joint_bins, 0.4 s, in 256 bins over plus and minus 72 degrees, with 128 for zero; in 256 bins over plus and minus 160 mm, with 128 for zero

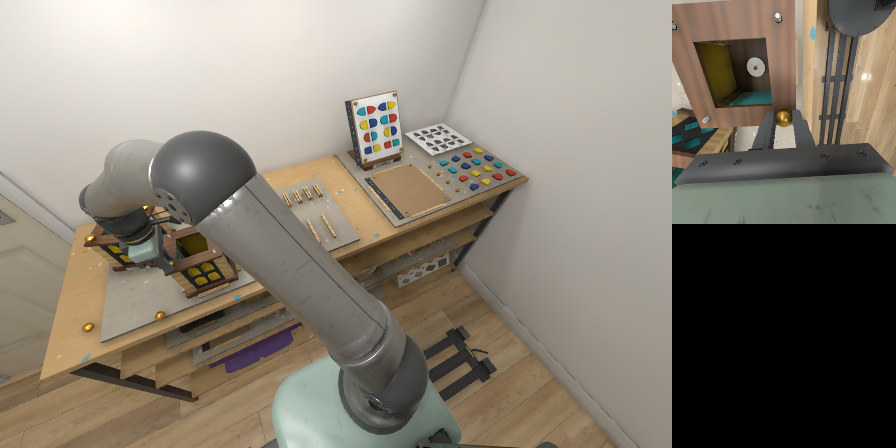R joints -34 36 5 86 -3 58 129, 497 356 172, 0 1 -100, -100 -2 0, 23. Torso joints 579. Base. Camera 2 116 727, 58 -29 -76, -44 -90 0

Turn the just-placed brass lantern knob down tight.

127 128 127 128 129 128 133 87 128 128 128 128
